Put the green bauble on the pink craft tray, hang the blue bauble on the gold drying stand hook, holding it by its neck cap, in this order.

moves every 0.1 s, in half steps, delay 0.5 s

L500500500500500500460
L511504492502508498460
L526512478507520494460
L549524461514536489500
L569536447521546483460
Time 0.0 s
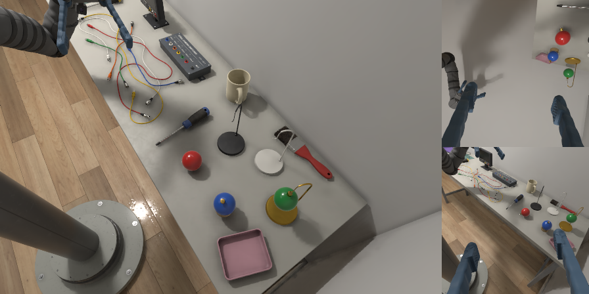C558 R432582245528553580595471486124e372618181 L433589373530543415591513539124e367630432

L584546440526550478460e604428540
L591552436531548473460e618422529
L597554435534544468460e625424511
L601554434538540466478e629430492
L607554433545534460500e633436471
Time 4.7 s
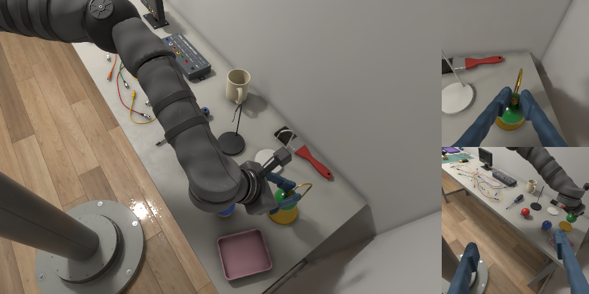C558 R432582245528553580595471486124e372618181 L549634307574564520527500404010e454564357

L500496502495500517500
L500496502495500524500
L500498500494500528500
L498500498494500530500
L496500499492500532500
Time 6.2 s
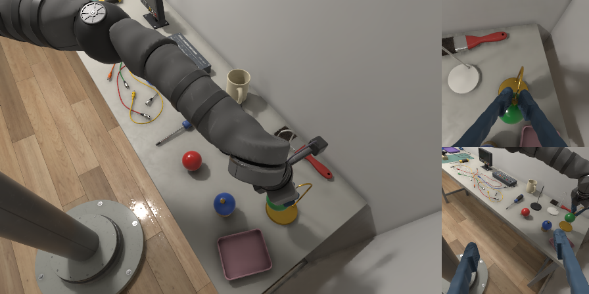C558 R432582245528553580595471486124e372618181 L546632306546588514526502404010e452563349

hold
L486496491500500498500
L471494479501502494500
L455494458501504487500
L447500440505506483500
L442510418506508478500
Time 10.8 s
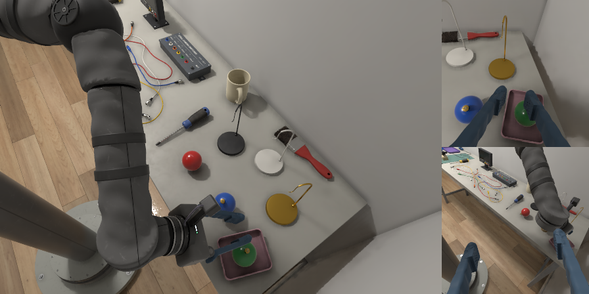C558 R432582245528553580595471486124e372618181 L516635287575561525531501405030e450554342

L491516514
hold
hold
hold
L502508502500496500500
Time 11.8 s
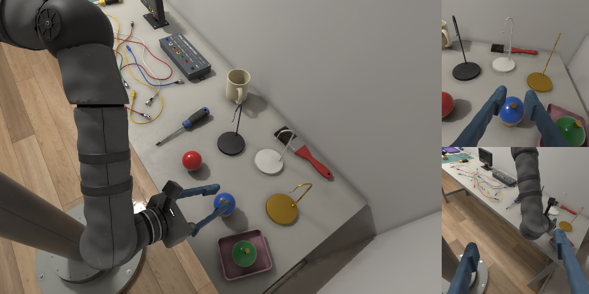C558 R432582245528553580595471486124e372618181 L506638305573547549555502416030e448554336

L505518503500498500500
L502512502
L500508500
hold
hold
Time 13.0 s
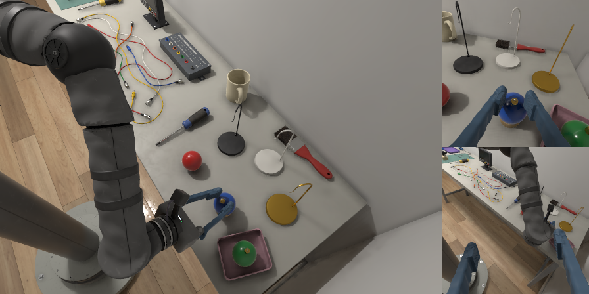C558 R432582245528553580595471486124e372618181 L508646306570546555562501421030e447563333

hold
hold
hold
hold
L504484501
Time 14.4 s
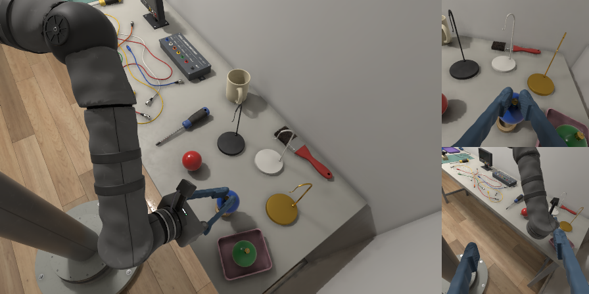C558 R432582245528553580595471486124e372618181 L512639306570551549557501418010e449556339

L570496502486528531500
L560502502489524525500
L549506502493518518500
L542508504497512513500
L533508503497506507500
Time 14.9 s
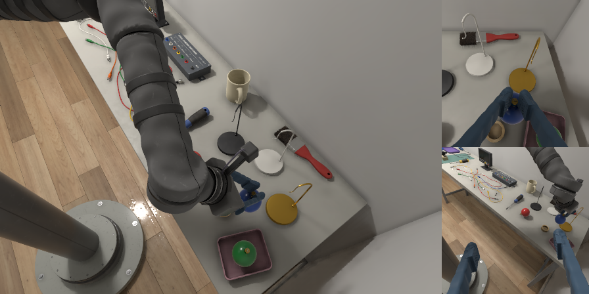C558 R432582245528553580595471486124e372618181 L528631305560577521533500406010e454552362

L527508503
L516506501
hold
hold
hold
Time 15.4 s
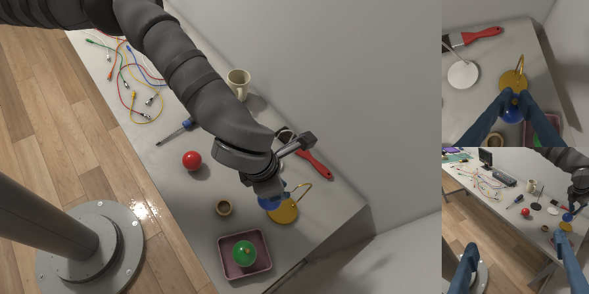C558 R432582245528553580595471486124e372618181 L541631306546589506517498401010e454558360

L502502502
L507502503
L509504502
L508504500
L508506500500500498500
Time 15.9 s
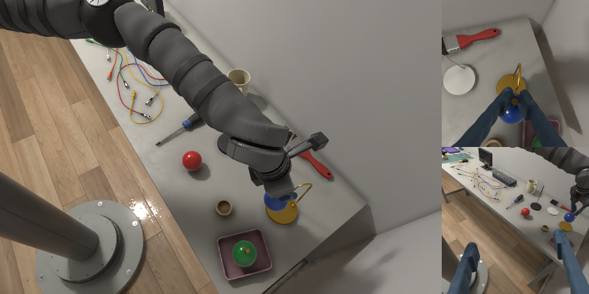C558 R432582245528553580595471486124e372618181 L545632306545589505516498401010e454561357

L509504502501500494500
L509504502503500487500
L507504503505500483500
L506502501504500479500
L506502501505500476500
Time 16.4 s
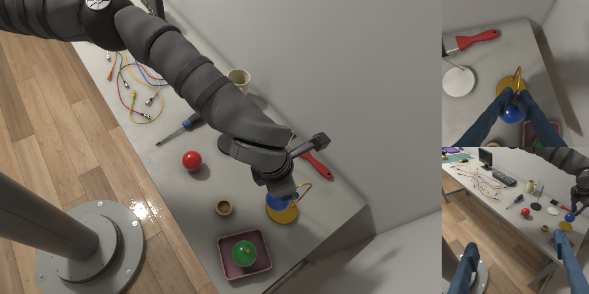C558 R432582245528553580595471486124e372618181 L546632306545589505516498401010e453562355

L504500501505500474500
L504500499505500474500
L502498500505500474500
L502500500505500476500
L500500500
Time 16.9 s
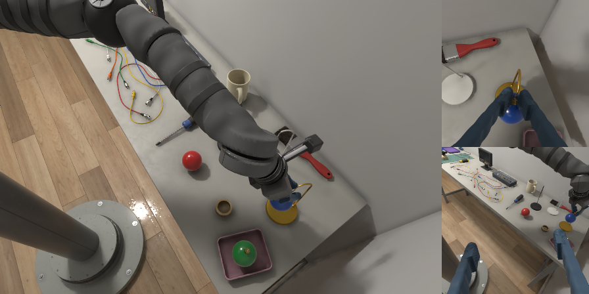C558 R432582245528553580595471486124e372618181 L548633307555583507515498401010e454562358

hold
hold
hold
L500500500500500500524
hold
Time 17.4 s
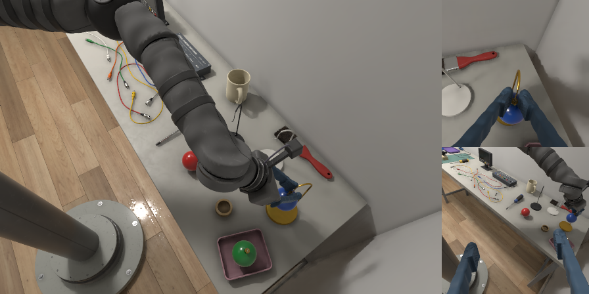C558 R432582245528553580595471486124e372618181 L549633306570571510515499401010e454560362

hold
hold
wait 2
L498500500
L494496499
L485490499e500494512
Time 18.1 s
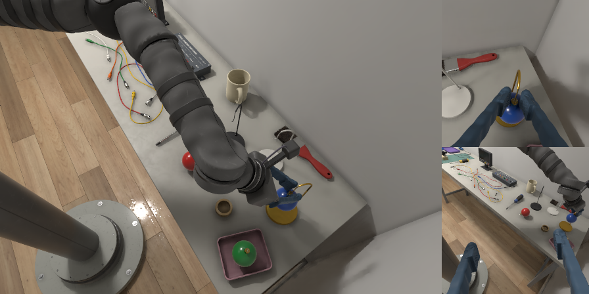C558 R432582245528553580595471486124e372618181 L549633307571570510515499401026e454560362

L473480495
L460472492
L447462491
L441458490
L443460489
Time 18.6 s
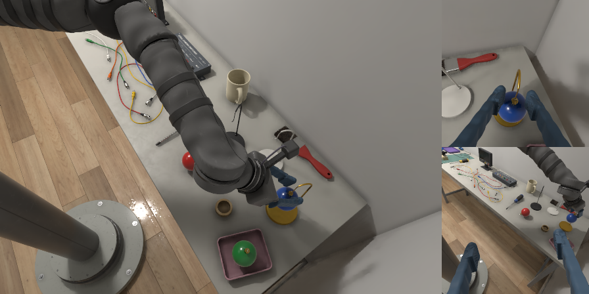C558 R432582245528553580595471486124e372618181 L549633307571570510515499401034e454560362

L447464492
L460474494
L474482495
L487492497
hold
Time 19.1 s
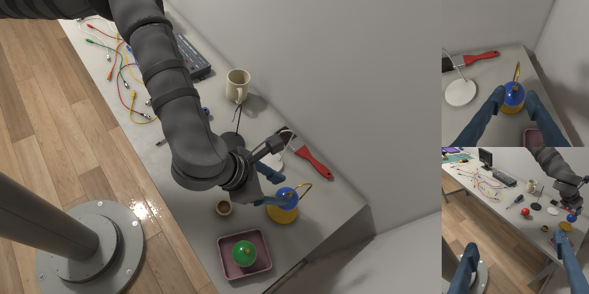C558 R432582245528553580595471486124e372618181 L539626305571569510515499401034e454553367

hold
hold
hold
hold
hold
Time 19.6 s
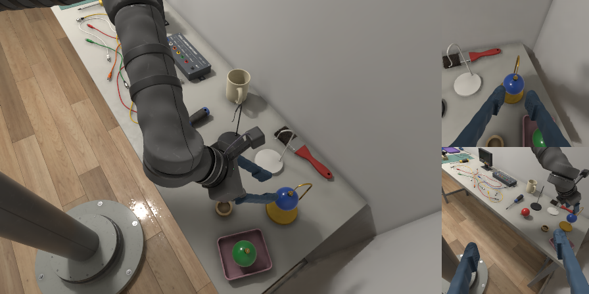C558 R432582245528553580595471486124e372618181 L531621304571570510515499401034e453546369

hold
hold
hold
hold
hold
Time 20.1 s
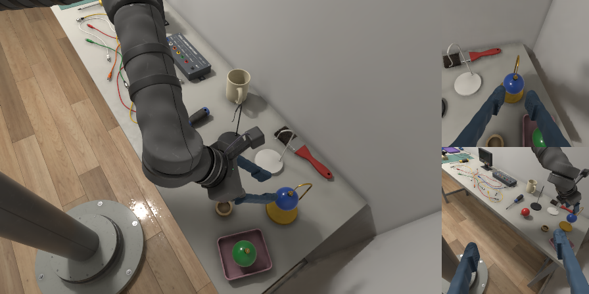C558 R432582245528553580595471486124e372618181 L531621304571570510515499401034e453546369

hold
hold
hold
hold
hold
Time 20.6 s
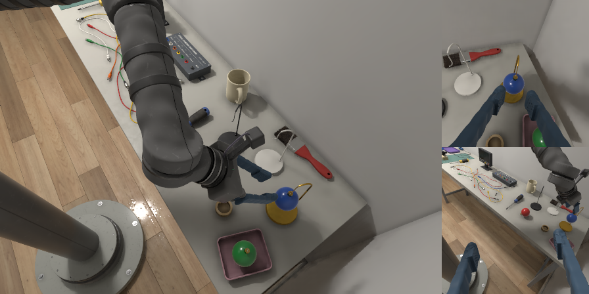C558 R432582245528553580595471486124e372618181 L531621304571570510515499401034e453546369

done
